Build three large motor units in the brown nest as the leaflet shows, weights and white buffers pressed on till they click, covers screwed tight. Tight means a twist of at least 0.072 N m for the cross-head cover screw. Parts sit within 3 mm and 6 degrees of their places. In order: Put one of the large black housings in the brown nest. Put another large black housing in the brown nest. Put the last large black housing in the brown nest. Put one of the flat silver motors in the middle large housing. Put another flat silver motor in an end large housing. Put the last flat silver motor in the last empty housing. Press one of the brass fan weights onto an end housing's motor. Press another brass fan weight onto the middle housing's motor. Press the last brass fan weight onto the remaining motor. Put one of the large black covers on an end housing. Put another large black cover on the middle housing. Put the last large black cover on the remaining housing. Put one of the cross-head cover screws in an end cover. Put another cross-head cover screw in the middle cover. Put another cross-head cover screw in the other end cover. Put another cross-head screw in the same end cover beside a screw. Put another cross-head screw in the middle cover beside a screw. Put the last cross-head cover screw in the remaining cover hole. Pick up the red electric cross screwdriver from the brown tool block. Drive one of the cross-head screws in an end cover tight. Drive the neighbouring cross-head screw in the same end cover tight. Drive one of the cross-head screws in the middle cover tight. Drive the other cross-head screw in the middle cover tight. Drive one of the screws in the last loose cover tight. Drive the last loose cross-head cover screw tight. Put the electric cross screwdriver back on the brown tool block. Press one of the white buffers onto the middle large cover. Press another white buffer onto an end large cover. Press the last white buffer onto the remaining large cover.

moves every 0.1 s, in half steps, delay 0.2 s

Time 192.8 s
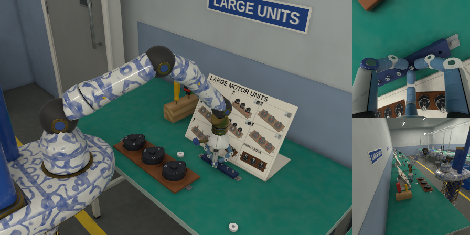C531 R544717521500600501530499595014t500485633i514507633m487507633e489600495

Rt500500499i499499500m501500500
Ri499499499m501500499
hold
hold
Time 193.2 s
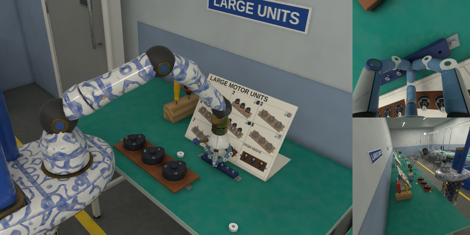C531 R544717521500600501530499595006t500490633i509505633m490506633e489600495

R500502500t500501500
hold
hold
R500486500
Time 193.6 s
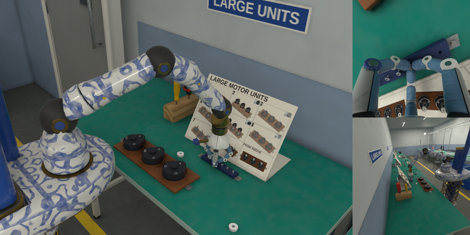C531 R544717521500600501530499595006t500489632i509505632m490506632e489600495

R498468500498498500500
R490448498500492500500m500499500
R476436495500484500500
R452442492500476500500
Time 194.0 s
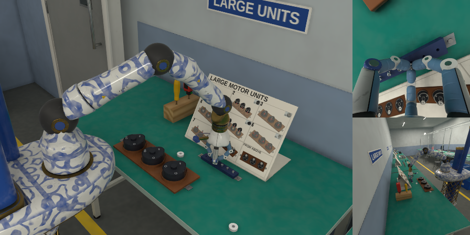C531 R543713521500600500529500596006t500489632i510505633m490506632e488598495

R430456489500474502500i499500499
R417472486500476502500m501500499
R411484484498476502500
R409492484498478502500
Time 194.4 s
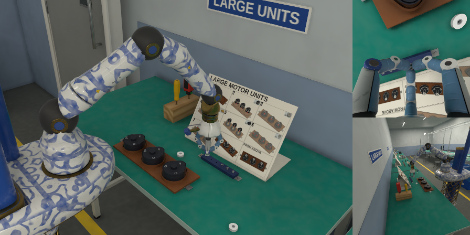C531 R532702519500600501513499599006t500489632i509505632m489505633e481584491

R409498486500478502500
R411500486500478502500
R411500484500480502500
R415500486500482502500
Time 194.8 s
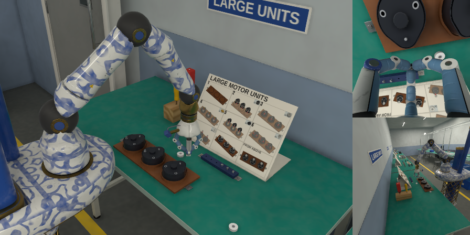C531 R512700516501600500496500600006t500489632i509506632m489506632e472574489

R424500488500482502500
R444504491500486502500
R464508492500490502500
R484506495
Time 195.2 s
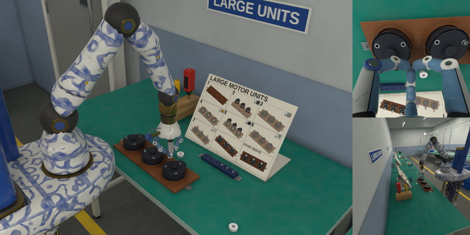C531 R495700514500600501482499598006t500489632i509506632m489506632e465567488

Ri500499500
R500500500
hold
hold
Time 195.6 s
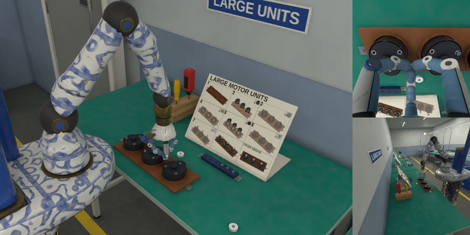C531 R492701513500600501479499598006t500489632i510505632m489506632e464566488

R502504490i499500500
R503510480
R505514472
R507514470i499500499
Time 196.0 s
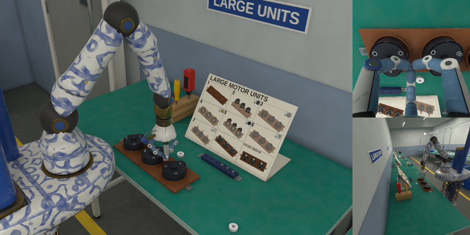C531 R492702511499600500479499598007t500489632i510505633m489506632e464567488

R505514478
R503514488
R500510496498500498500
R500502498
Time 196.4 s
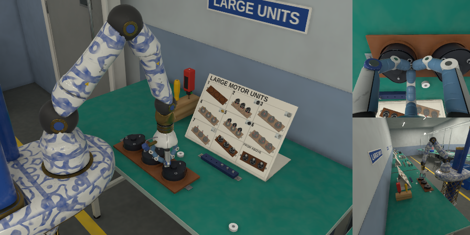C531 R493705506499600501479499598006t500489632i510506633m489506632e467568486

hold
hold
R500502500
R502504500
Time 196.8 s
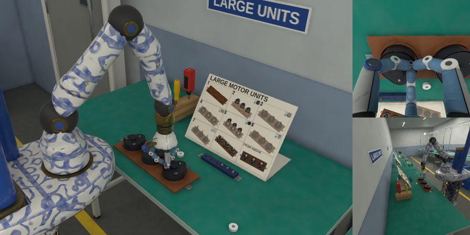C531 R493706506500600500479500598006t500489632i510506633m489506632e467569487

R502506500
R500506500
R500506500
R500504498m501500500
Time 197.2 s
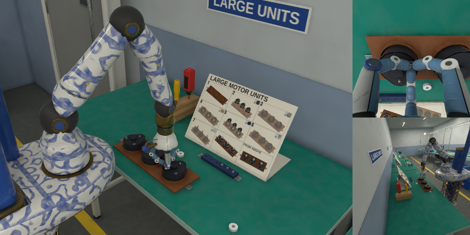C531 R493707506500600500479500598006t500489632i510506633m489506632e468569487

hold
hold
hold
R500504500i500499500
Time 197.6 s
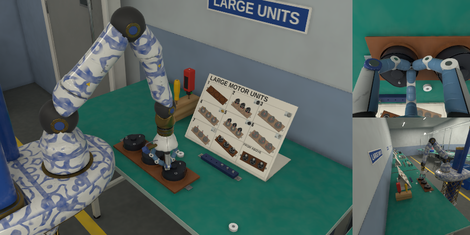C531 R493708506500600500479500598007t500489632i510506633m489506632e468570488

hold
R500502500i499500500m500499500
Rt500499500i500501500m499500500
Rt500498500i501501500m499501500
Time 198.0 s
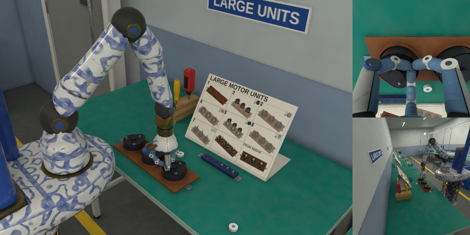C531 R493709506500600500479500598007t500489632i510505633m489506633e469570488

Rt500497500i502501500m498502500
Rt500497500i503502500m497502500
R500500500t500496500i503502500
hold
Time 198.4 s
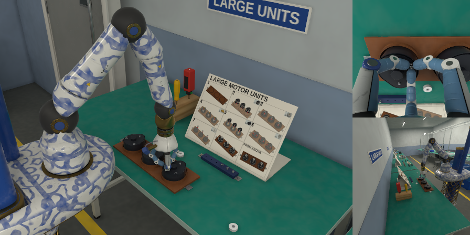C531 R493709506500600500479500598010t500487632i511507633m488507633e469570488

hold
Ri501500500
R500496500
R502480500500502500500
R510464502500506500500
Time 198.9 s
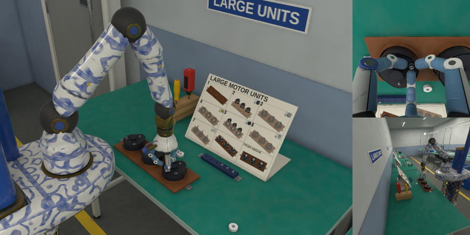C531 R493709506500600500479500598016t500484633i514508633m486508633e469570488

R548468510500518500500
R587482518500528502500
R615500522500530502500
R623512522502532500500
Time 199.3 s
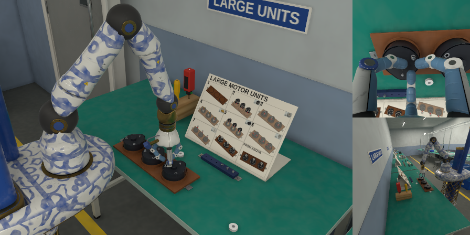C531 R498703506501600500485500599017t500483632i514508633m486508633e467568486

R625518524500532498500
R625520524500530498500
R619518524500528498500
R609518519500526498500
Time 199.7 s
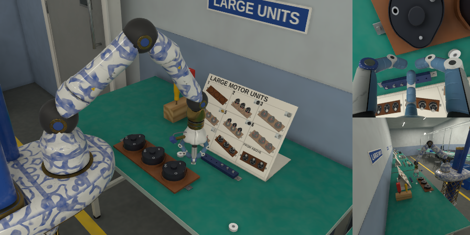C531 R523704511499600500509500600017t500483632i514508633m486508633e478579487

R581518516500520496500
R554516511500516496500
R526510505
hold
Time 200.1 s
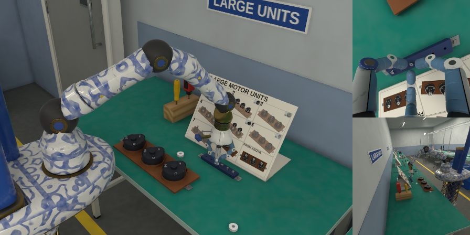C531 R546708515498600500527501596017t500483632i514508633m486508633e488595490

hold
hold
R500512500
R498526502
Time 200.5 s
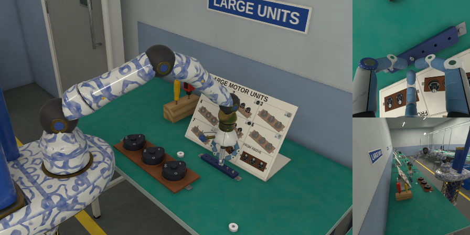C531 R549710516499600500531500595017t500483632i514508633m486508633e489598491

R498532502
R500528500
R500516500
hold
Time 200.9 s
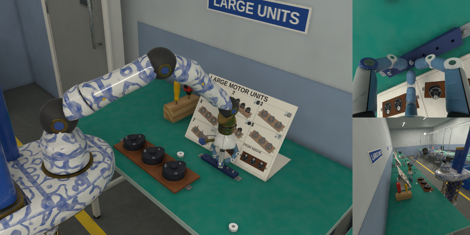C531 R549714516500600500531500595017t500483632i514508633m486508633e490601492

hold
R500500500
hold
R498502500
hold
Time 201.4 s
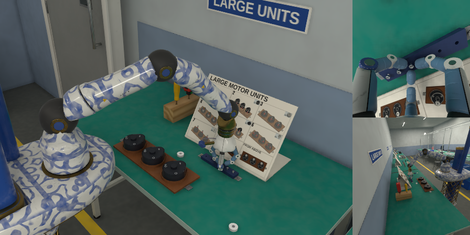C531 R549716516500600500531500595017t500483632i514508633m486508633e491602492

R500502500
R500502500t500503500i497498500m503499500
Rt500505500i495497500m505498500
Rt500505500m504497500
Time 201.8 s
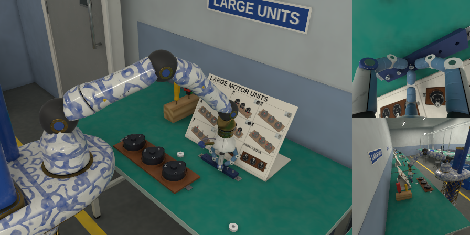C531 R549717516500600500531500595016t500484632i514508633m486508633e491602492

Rt500504500i495497500m504497500
Rt500504500i495497500m504497500
Rt500500499i499499499m501499499
R500502500
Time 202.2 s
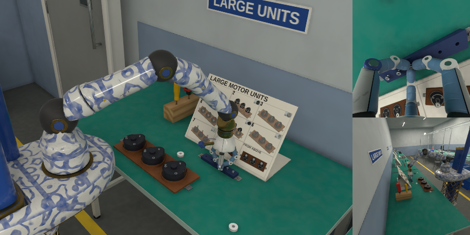C531 R549717516500600500531500595006t500489633i510505633m490506633e491602492

hold
Ri499500499m501500499
hold
R500502500
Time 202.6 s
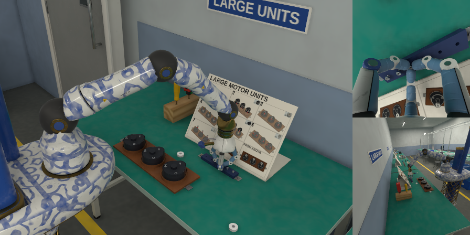C531 R549717516500600500531500595006t500488632i509505633m490505633e491602492

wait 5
R500486500
R496470498500498500500
R479460487500490500500
R457458474500482500500
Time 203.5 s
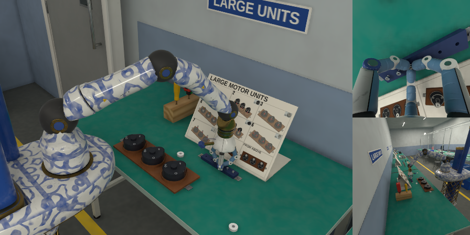C531 R549717516500600500531500595006t500488632i509505632m490505632e491602492

R440464463500478500500
R428470456500474500500
R424472456500474502500i500499500
R424472454500474502500
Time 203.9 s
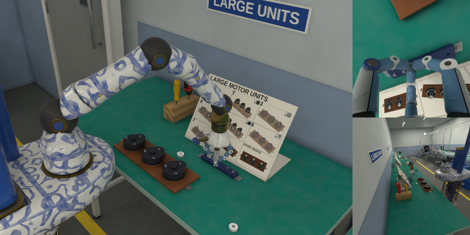C531 R540708511501600500520500598006t500488632i509505633m490506632e486590488

R424474454500474502500
R424476456500474502500i499500499
R428482458500474502500m500499500
R438488463500476502500
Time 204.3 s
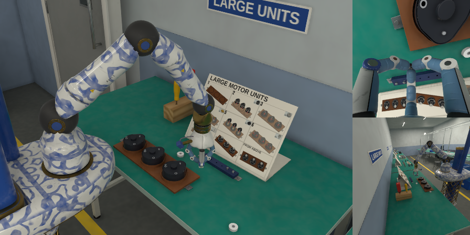C531 R524702502501600500500500600006t500488632i510505633m490506632e477576480

R457502474500480502500
R477514485500486502500
R490512496
R496504500498498502500m501500499
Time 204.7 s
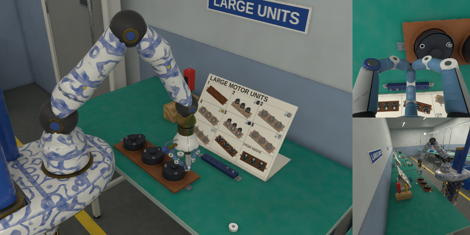C531 R511700494501600501482500598006t500488632i509505632m490505633e470569475

hold
hold
R492506502
R482510505
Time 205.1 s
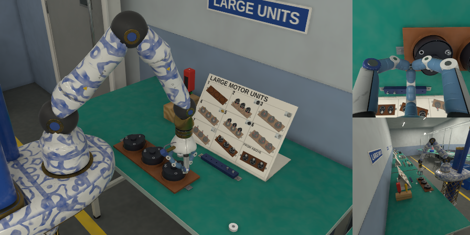C531 R509702493500600500479500598006t500488632i509505632m490505632e471570475

R474514509
R474516509
R480516507
R488514503
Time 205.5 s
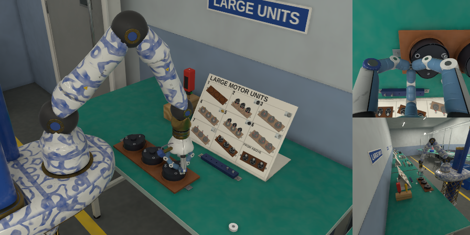C531 R507703494500600500479500598006t500488632i509505632m490505632e471570477

R496508502
hold
hold
R500500500
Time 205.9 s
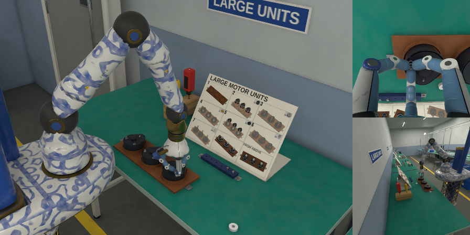C531 R503707496500600500479500598006t500488632i509505632m490505632e472571479

hold
R500502500
R500504500
R500506500
R500506498
R500504498
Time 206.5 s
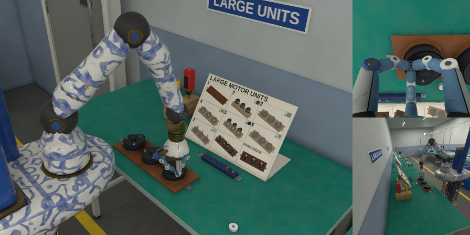C531 R503707496500600500479500598006t500488632i509505632m490505632e472571479

R500504500
hold
hold
hold
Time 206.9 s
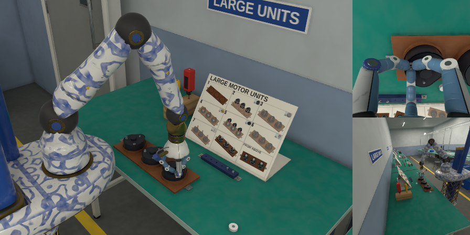C531 R503708496500600500479500598006t500488632i509505632m490505632e473572479

R500502500
R500504500
hold
Rt500499500i501500500m499500500
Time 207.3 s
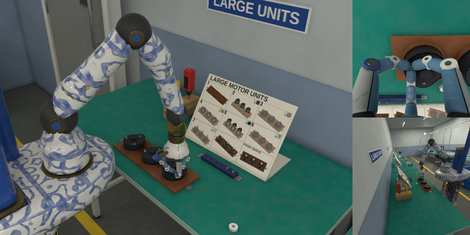C531 R503709496500600500479500598006t500488632i509505632m490505632e473572479

Rt500498500i501501500m499501500
R500500500t500498500i502501500m498501500
Rt500497500i503502500m497502500
Ri504502500m497502500
Ri503502500
R500496500
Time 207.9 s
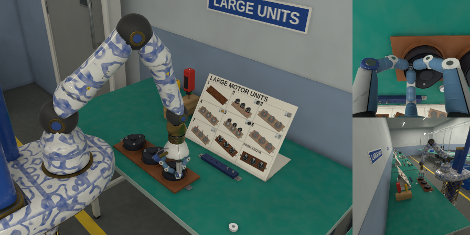C531 R503709496500600500479500598012t500485632i512506632m488507632e473572479

R502484500500504500500
R508472502500514500500
R536476506500538500500
R567490513500560500500
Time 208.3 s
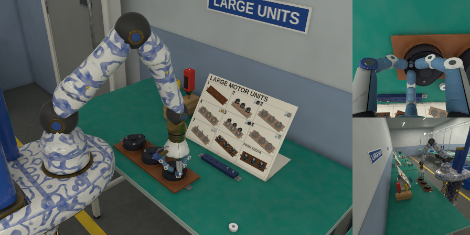C531 R503707496500600500482500598016t500484632i514508632m486508632e472572479

R589502518500572500500
R599508519500578500500
R603508519500580500500
R605510521500580498500
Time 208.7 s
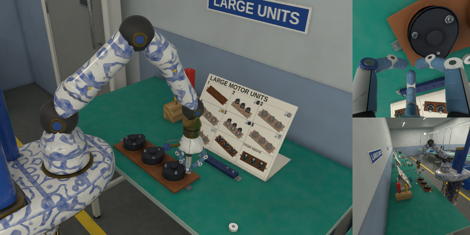C531 R516705498499600500520500598016t500484632i514508632m486508632e475574481

R603510521500578498500
R601510519498578498500
R595510517498574498500
R583510516500566498500
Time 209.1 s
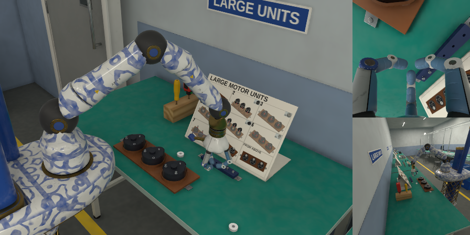C531 R538707502499600500572501570016t500484632i514508632m486508632e483586488

R562510511500550496500
R538512506500532496500
R516508503500516498500
hold
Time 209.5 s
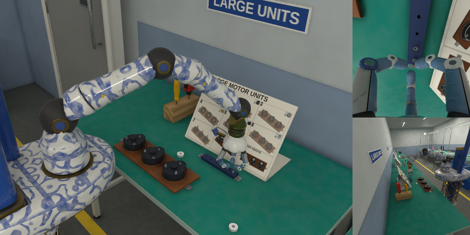C531 R557709505499600500597501525016t500484632i514508632m486508632e490601493

hold
hold
hold
R500512500
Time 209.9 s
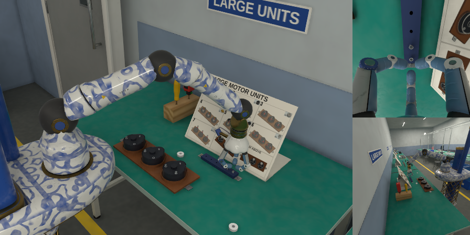C531 R558710505500600500598500521016t500484632i514508632m486508632e491603494

R500526500
R500532500
R500530500
R500518500
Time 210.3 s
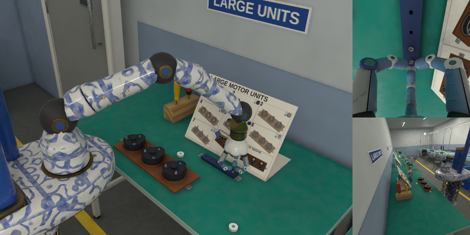C531 R558714505500600500598500521016t500484632i514508632m486508632e491605494

hold
hold
hold
hold
R500500500
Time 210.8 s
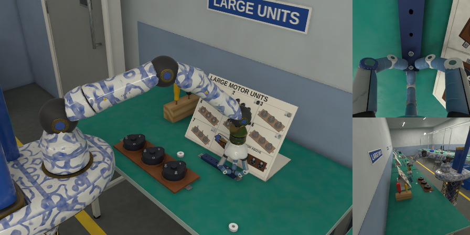C531 R558717505500600500598500521016t500484632i514508632m486508632e492608494

R500502500
R500504500
Rt500505500i496498500m504498500
hold
Ri496498500
Rt500504500i496498500m504498500
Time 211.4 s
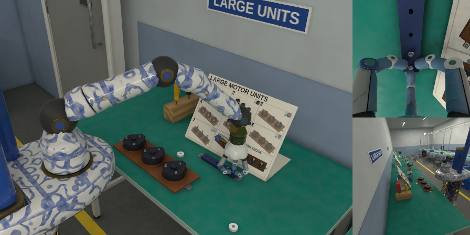C531 R558717506500600500598500521015t500484632i514508632m486508632e492608494

Rt500504501i496498501
Rt500499500i499500500m501500500
R500504498i500500499m500500499
Rt500499499
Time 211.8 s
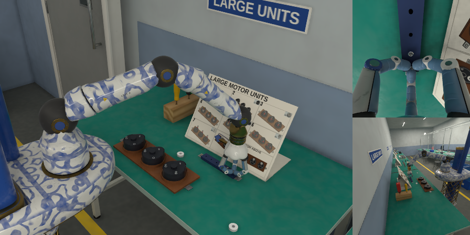C531 R558717506500600500598500521005t500490633i510506633m490506633e492608494

hold
hold
R498488500
R498472500500502500500
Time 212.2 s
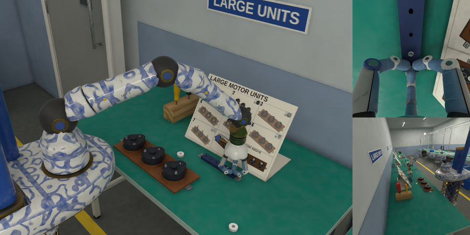C531 R558717505500600500598500521007t500489632i510506632m490506632e493608494

R494452502500506500500
R484438503500512500500
R460438506500516500500
R437450509500518500500
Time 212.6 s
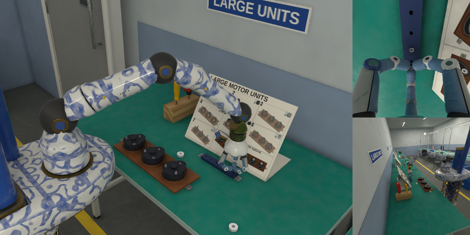C531 R558713505500600500598500520007t500489632i510506632m490506632e491603494

R423466510500518502500
R417480512500516502500
R415490512498516502500
R413496512498516502500
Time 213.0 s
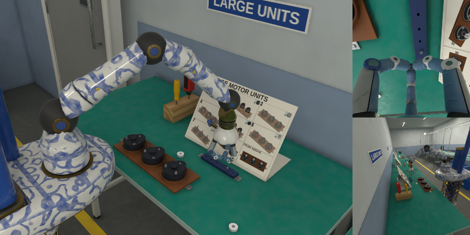C531 R546701507501600501600499507007t500489632i510506632m490506632e482588496

R413500512500514502500
R415502512500514502500
R413504514500514502500
R413504514500514502500
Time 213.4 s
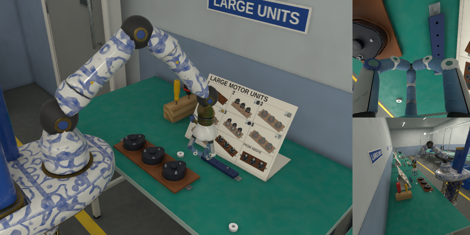C531 R527700510501600500600499495007t500489632i510506632m490506632e472578499

R415502512500514502500
R415502512498514502500
R413502512498514502500
R415504512500514502500
